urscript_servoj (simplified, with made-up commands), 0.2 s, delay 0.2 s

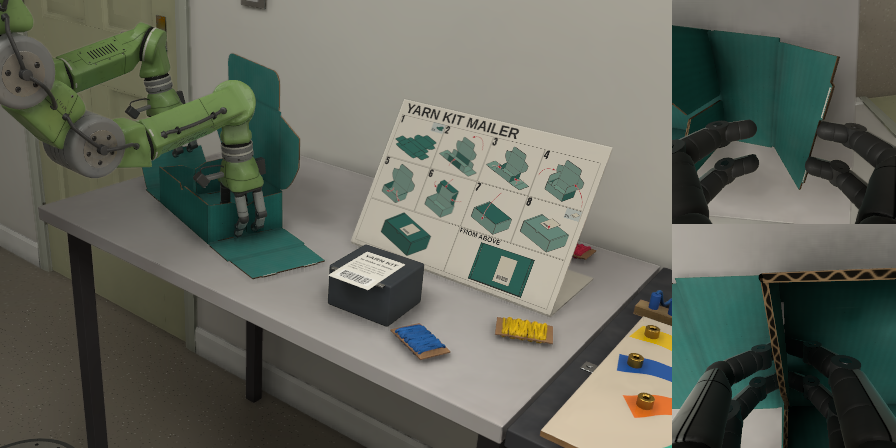R joints -14 8 20 70 142 114 68, 531 -91 19, 10 0 -100, 3 100 1, 0, tips 18 -6 145, 18 7 146, -18 7 143, -18 -7 143. L joints 12 -3 42 62 152 114 46, 547 253 66, 18 -14 -97, -5 99 -15, 51, tips 18 35 131, 18 -32 130, -18 -31 131, -18 28 129. Torso joints 771. Base. Camera -150 -1330 642, 54 74 -40, 82 -57 5
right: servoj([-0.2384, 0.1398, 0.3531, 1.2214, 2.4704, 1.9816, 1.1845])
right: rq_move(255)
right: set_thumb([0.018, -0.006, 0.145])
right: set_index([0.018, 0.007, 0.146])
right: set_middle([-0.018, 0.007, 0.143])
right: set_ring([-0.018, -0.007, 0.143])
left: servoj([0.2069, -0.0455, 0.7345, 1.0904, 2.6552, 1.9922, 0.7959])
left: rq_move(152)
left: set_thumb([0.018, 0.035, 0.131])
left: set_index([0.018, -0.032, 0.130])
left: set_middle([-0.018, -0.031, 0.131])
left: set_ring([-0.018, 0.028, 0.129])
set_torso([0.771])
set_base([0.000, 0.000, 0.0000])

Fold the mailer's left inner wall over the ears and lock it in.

right: servoj([-0.2375, 0.1560, 0.3227, 1.1911, 2.4897, 1.9375, 1.2071])
right: set_thumb([0.018, 0.006, 0.139])
right: set_index([0.018, -0.001, 0.144])
right: set_middle([-0.018, -0.005, 0.139])
right: set_ring([-0.018, 0.005, 0.139])
left: servoj([0.1854, 0.1016, 0.7365, 0.8860, 2.5936, 2.1951, 0.6247])
left: rq_move(191)
left: set_thumb([0.018, 0.026, 0.130])
left: set_middle([-0.018, -0.031, 0.130])
left: set_ring([-0.018, 0.034, 0.132])
set_torso([0.769])
set_base([0.000, 0.000, -0.0005])
